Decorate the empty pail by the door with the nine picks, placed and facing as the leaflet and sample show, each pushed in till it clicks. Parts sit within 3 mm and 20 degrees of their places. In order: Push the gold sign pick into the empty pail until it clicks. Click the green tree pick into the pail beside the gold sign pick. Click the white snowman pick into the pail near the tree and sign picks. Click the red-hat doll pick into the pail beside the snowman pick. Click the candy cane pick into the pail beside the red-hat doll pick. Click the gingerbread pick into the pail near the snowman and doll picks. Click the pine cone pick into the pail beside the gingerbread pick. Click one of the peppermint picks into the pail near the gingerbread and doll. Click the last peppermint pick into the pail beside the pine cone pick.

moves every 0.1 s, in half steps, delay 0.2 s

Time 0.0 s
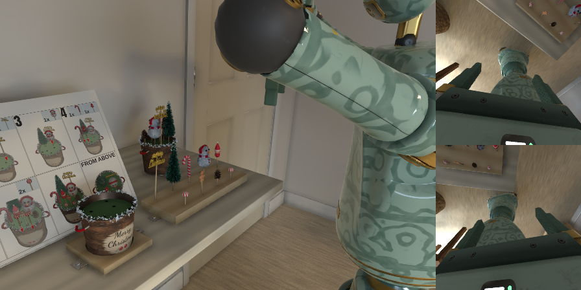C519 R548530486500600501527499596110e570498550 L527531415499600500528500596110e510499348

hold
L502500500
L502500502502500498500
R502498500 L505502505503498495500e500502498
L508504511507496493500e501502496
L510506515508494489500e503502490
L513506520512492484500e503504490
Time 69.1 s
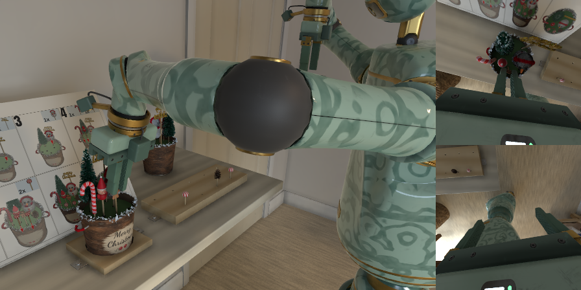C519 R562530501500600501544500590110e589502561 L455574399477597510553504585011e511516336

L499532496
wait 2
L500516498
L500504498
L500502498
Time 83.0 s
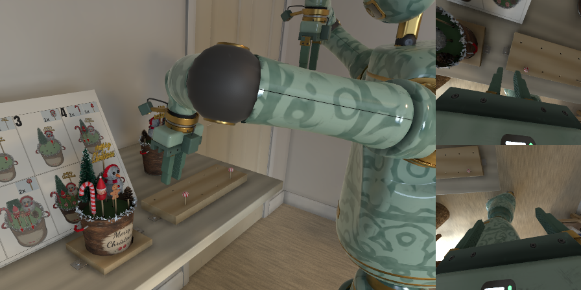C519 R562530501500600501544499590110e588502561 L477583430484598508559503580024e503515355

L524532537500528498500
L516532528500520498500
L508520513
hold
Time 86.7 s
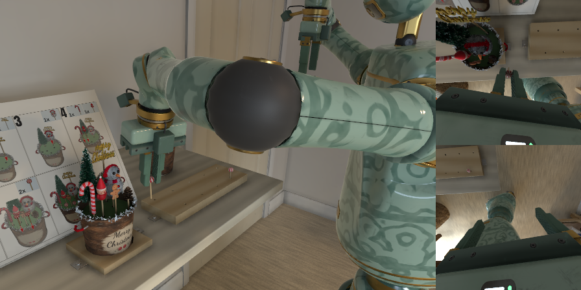C519 R562530501500600501544499590110e589503561 L468574406489599512578501562014e509517338

L438486450
L456514476
L479536495
L494528501
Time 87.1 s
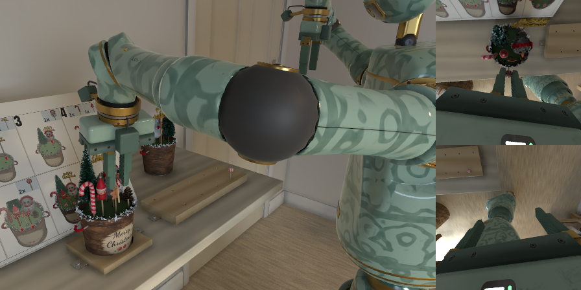C519 R562530500500600501544499590110e589503561 L456569393490599513579500562014e512517333

hold
hold
hold
L500500500
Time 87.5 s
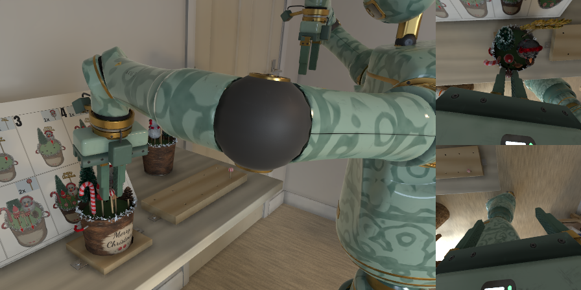C519 R562530501500600501544499590110e589503561 L454574393489599512579501562014e511520334

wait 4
L500506502499500504500
L499512504497502507500
L500516502
L500516502500500502500
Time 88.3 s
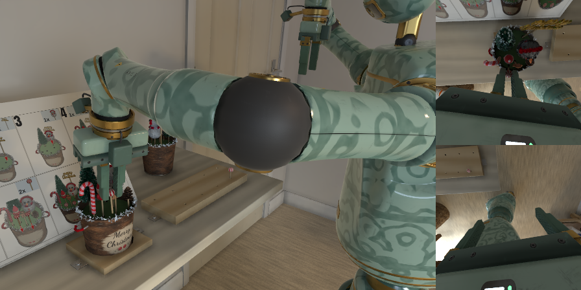C519 R562530501500600501544499590110e589503561 L454575393488599512579502562014e511520334

L500516500
L502518500
L502524500e500502500
L502526498
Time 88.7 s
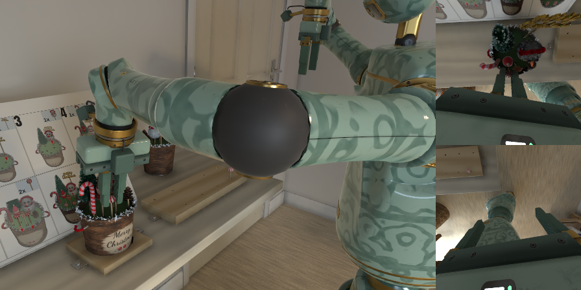C519 R562530501500600501544499590110e589503561 L454578393486598511579504561014e511522334

L500514500
L500506500
hold
hold
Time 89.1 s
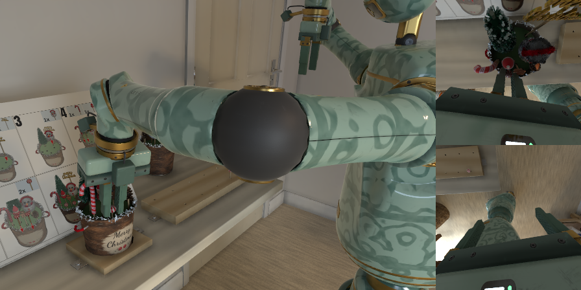C519 R562530501500600501544499590110e589502561 L454583393486598511579504561013e511523334

L500502500500500500510
L502502500500500500507
hold
hold
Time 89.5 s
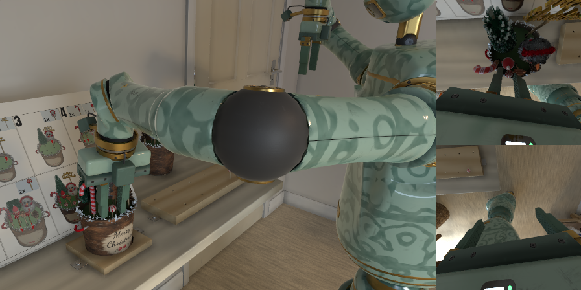C519 R562530501500600501544499590110e589502561 L454583393486598511579504561023e511523334

L502488498
L502470498
L502468500
L502484500
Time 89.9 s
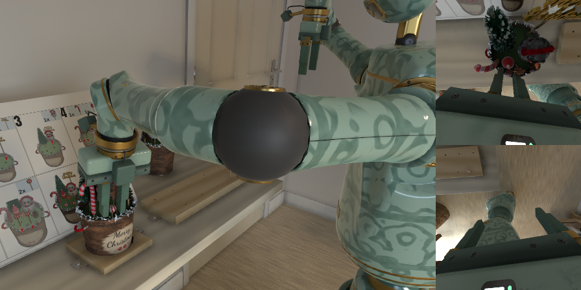C519 R562530501500600501544499590110e589502561 L454582393486598511579504561020e511522334

hold
hold
hold
hold
L502498500500500500480
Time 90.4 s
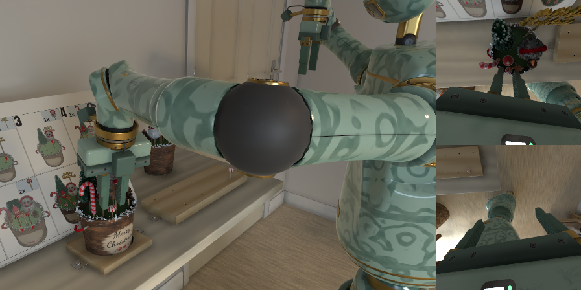C519 R562530501500600501544499590110e589502561 L454579393486598511579504561020e511521333

hold
hold
hold
L500502500
L500510500
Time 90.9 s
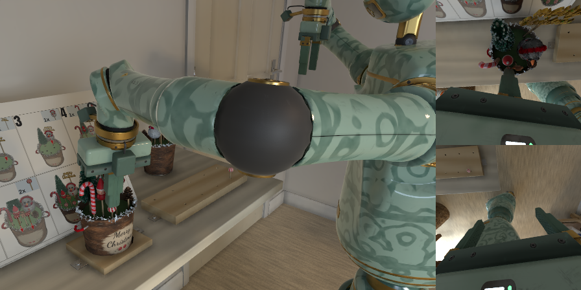C519 R562530501500600501544499590110e589502561 L454579393486598511579504561000e511521333

L500516500
L502518500
L502524498
L502528498
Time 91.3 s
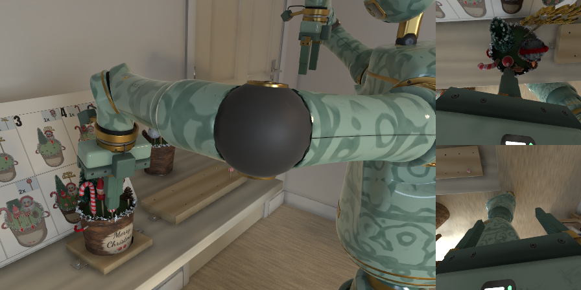C519 R562530501500600501544499590110e589502561 L454580393485598511579505561000e511521334

L502532498
hold
hold
L502512498
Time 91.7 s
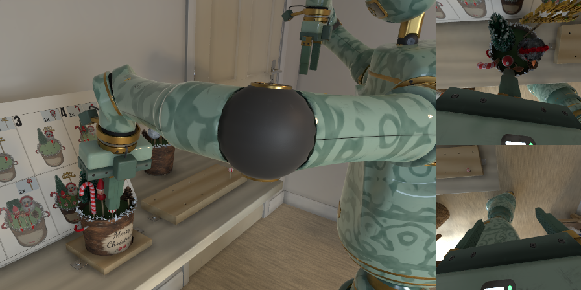C519 R563530501500600501544500590110e589502561 L454580393484598512579505561000e511522333

L504492499
L517472506
L535458517498498500500
L549476545498496500500
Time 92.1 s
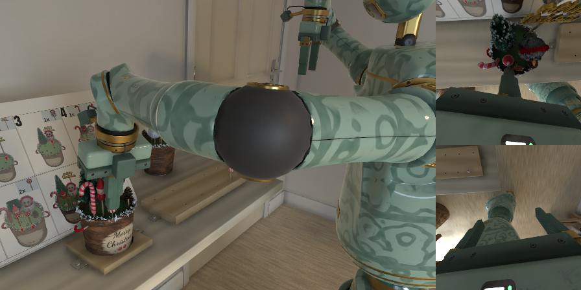C519 R562530501500600501544499590110e589503561 L454580393486598511579504561000e511522333

L555504575500496498500
L558518591500496498500
L560518592500494498524
L562516592502494498500e474482558
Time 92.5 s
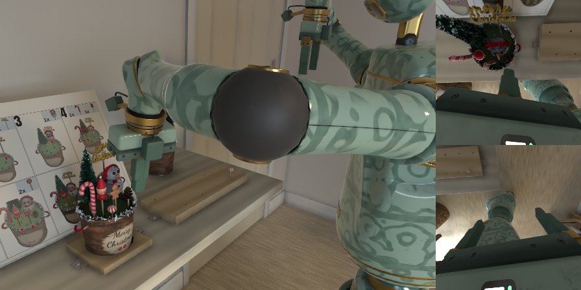C519 R562530501500600501544499590110e589502561 L465576405485598510577505563000e511518335

L562516590502494498500e475484564
L560516590500494498500
L560516590500494500500
L560518590500494500500
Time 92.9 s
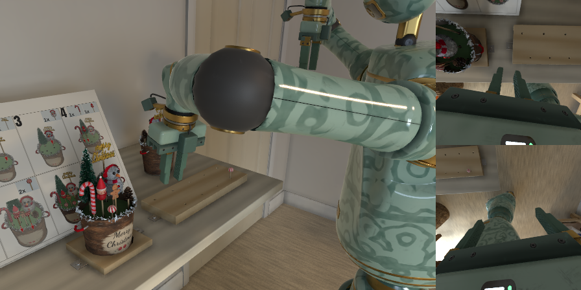C519 R562530501500600501544499590110e588502561 L479580425486599509574504567024e505515348

L560518590502496498500
L560516590502496498500
L560516590502494500500
L560516590500494500500
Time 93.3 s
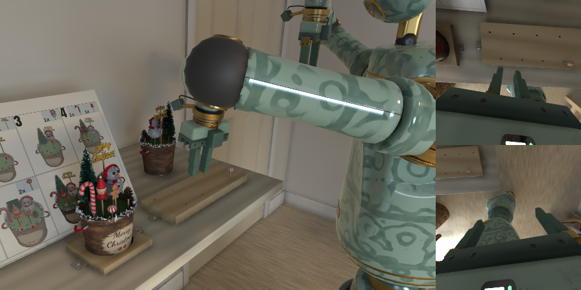C519 R562530501500600501544499590110e589502561 L490584442486599509572504570024e501513367

L560516590500494498500
L560518590502496498500
L557520587502496500500
L545524570502496500500
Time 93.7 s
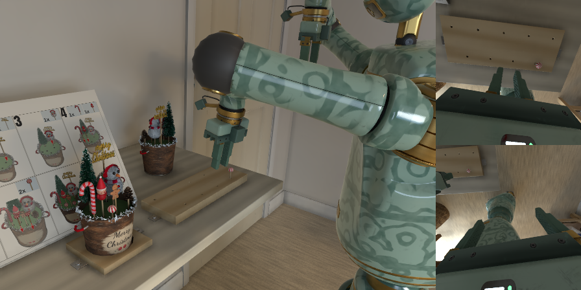C519 R562530501500600501544499590110e589502561 L504588465486599508568504573024e502513389

L530526550502496500500
L514518526
hold
hold
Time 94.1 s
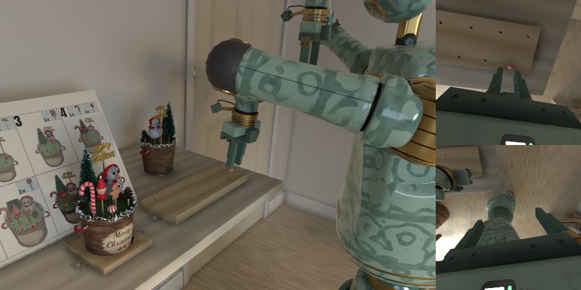C519 R562530501500600501544499590110e589502561 L513593479486599508566504575024e506516406

hold
hold
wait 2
L500498498
hold
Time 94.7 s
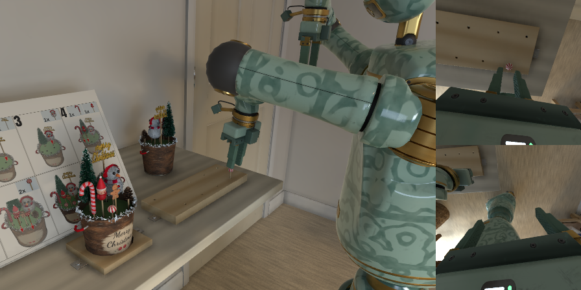C519 R562530501500600501544499590110e589502561 L513593479486599508566503575024e506517407

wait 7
L496510503500500498500
L492522503502500498500
L494526503502500498500
L496522503
